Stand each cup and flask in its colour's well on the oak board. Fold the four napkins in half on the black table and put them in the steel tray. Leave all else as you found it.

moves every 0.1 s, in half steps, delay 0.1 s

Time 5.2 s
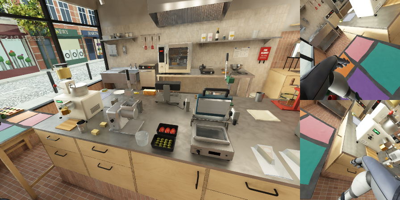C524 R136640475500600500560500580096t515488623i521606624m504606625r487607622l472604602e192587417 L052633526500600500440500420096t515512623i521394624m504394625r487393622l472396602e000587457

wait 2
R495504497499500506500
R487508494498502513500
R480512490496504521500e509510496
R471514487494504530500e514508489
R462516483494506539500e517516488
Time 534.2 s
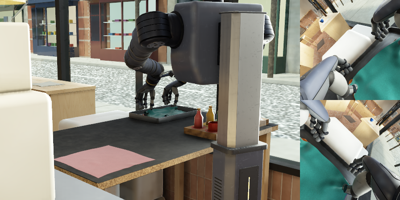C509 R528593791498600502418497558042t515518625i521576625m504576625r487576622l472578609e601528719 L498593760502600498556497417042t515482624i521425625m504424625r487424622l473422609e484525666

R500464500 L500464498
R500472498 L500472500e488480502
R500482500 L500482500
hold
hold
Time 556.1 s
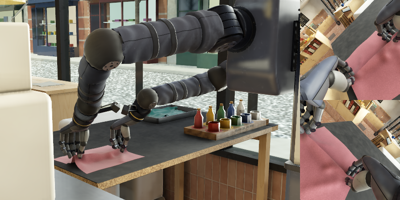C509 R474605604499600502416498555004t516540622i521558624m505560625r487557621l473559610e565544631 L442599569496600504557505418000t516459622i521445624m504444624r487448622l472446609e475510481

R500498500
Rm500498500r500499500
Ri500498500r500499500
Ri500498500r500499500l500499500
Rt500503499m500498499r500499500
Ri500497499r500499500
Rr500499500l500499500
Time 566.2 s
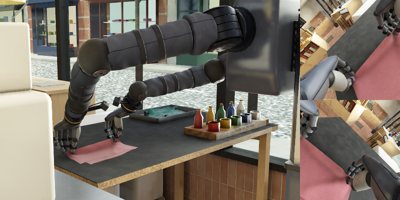C509 R466602628499600502419498558000t516542622i521557624m505558624r487554621l472556610e562537635 L431603592497600504553505416000t516459622i521445624m504444624r487448622l472446609e467517504

R490504510 L490504510e496496518
R492504508 L494504506
L496502502
hold
hold
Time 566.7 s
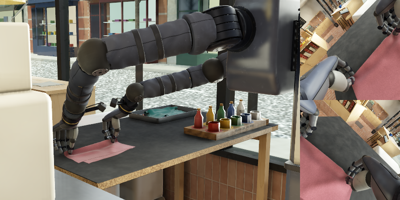C509 R464603630499600502419498559000t516542622i521557624m505557624r487554621l472556610e561536633 L429604594497600504554505416000t516459622i521445624m504444624r487448622l472446609e467516507

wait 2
L502500498498500500500
L504498496t500499500i500501500m500500501r500498500l500498500
Lt499505502i500496501m500496501r500493500l500493500
L502498498t499509502i500494501m500494501r500491500l500492500
Li500494501r500492500l500493500
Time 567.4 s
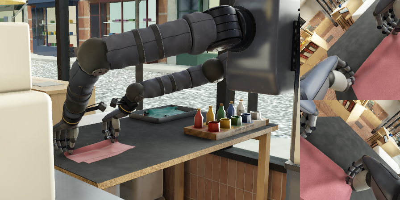C509 R464603630499600502419498559000t516542622i521557624m505557624r487554621l472556610e561536633 L430603593497600503554504416005t515462623i521443625m504442625r487443622l472441609e467516506

Ll500495500
hold
hold
Lt500503500i500497500m500497500r500498500l500497500
hold
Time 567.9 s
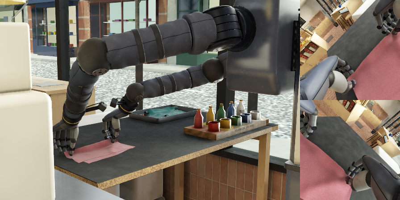C509 R464603630499600502419498559000t516542622i521557624m505557624r487554621l472556610e561536633 L430603593497600503554504416016t515469624i521438626m504437626r487437622l472434609e467516506

L502498498
hold
Lt500503500i500497500m500497500r500497500l501498500
hold
Lm500498500l500498500
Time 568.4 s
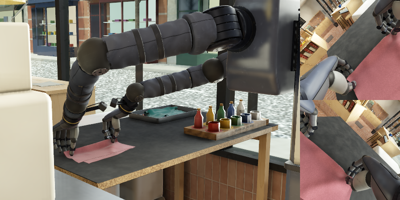C509 R464603630499600502419498559000t516542622i521557624m505558624r487554621l472556610e561536633 L430603593497600503553504416025t515473624i521433626m504433626r487433622l473431609e467516506

hold
L500498500t500502500i500499500m500499500r500498500l500498500
L500492500
L500486500t500503500i500497500m500497500r500497500l500497500
L502484500
L504484498t500503500i500497500m500497500r500497500l500497500
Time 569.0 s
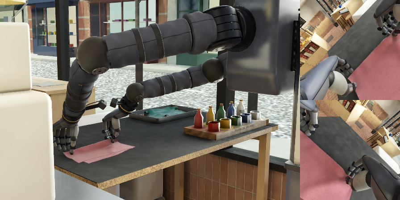C509 R464603630499600502419498559000t516542622i521557624m505557624r487554621l472556610e561536633 L430601593497600503554505416031t515476624i521430626m504430626r487429622l472427609e467515505

L508486496502500502500
L514490494502498502500t501502500i500498500m500498500l500498500
L524498490502496502500
L530502488504498504500t500502500i500498500m500498500r500498500l500498500
L530504488504498504500
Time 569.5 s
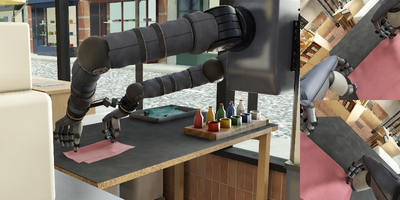C509 R464603630499600502419498559000t516542622i521557624m505557624r487554621l472556610e561536633 L435599591494600505555508417037t515479624i521427626m504427626r487427622l472425609e468515499

L530504488504496504500t500502500
L528506490
L522506490502498502500
L514508496
L508510496
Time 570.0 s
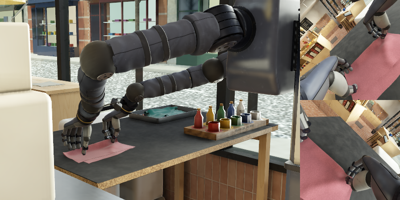C509 R464603630499600502419498559000t516542622i521557624m505557624r487554621l472556610e561536633 L441601589492599508557511418039t515480624i521426626m504426626r487426622l472424609e470518495

L504510500
L502512500
L500512500
L500510500
L500508500
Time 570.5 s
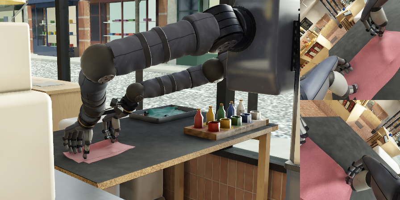C509 R464603630499600502419498559000t516542622i521557624m505557624r487554621l472556610e561536633 L441604588492599508557511418039t515480624i521426626m504426626r487426622l472424609e471520495

L500506500
hold
L502504500
L504504500
L506504498
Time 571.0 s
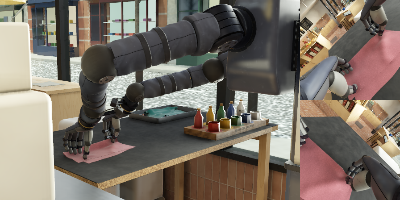C509 R464603630499600502419498559000t516542622i521557624m505557624r487554621l472556610e561536633 L442604589492599508557511418039t514480624i521426626m504426626r487426622l472424609e471520495

L508504496
L512504496t502501501
L516504496t502502501
L516504496
L516504498t503504501
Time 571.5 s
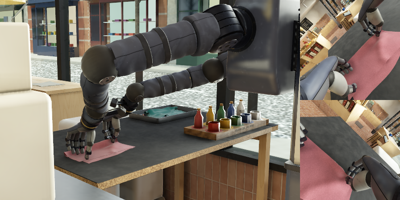C509 R464603630499600502419498559000t516542622i521557624m505557624r487554621l472556610e561536633 L444604588491599508556511418037t514478624i521426626m504426626r487426622l472424609e471520494

L514504496
L516504496t503505501
L516504496
L516504496t503505501
L514506496t503506500
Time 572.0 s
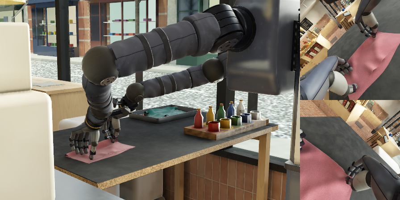C509 R464603630499600502419498559000t516542622i521557624m505558624r487554621l472556610e561536633 L448604587491599508556511418038t515479625i521426626m504426626r487426622l472424609e472521493

L514506496
L512506494
L508506496
hold
Lt503507501
hold
L504504498
Lt503507501
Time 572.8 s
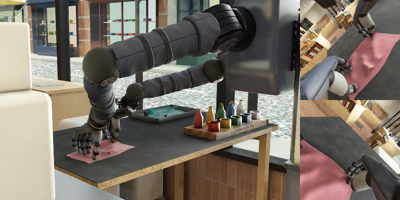C509 R464603630499600502419498559000t516542622i521557624m505558624r487554621l472556610e561536633 L450604587491599508556511418039t515480624i521426626m504426626r487426622l472424609e472521492

hold
Lt503507501
hold
Rt500500501i500499500m500500501r500502500l500502500 L500502498
Rt499493502i500504501m499504501r500506500l500506500 L498496500
Rt499489502i500506501m499505501r500508500l499508500 L498492498
Rm500505500r500507500l500507500 L500486500t500501500
Rt500492500i500505500m500505500r500506500l500507500 L498482502t498496500
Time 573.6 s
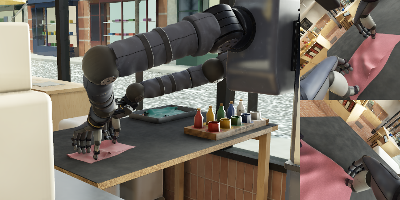C509 R464603630499600502419498559014t515532624i521562625m504562625r487562621l472564610e561536633 L449602587492599508557511418045t518486625i521426626m504426626r487426622l472424609e472520492

R500498500i500504500r500504500 L494482506t497497500i500501500m500501500r500501500l500501500
R500496500t500495500i500505500m500504500r500505500l500505500 L488484508498500498500t498493498i500502499m500501499r500504500l500503500
R500494500t500496500i500505500m500504500r500504500l500504500 L482486512496500496500t499496499i500501500r501500500l501500500e490486516
R500492502t500496500i500504500m500504500r500504500l500504500 L476488518496500494500i500499500l500499500e488484522
R500490502t500496500i500504500m500504500r500504500l500504500 L474490520494500494500i499500500r500498500l500499500
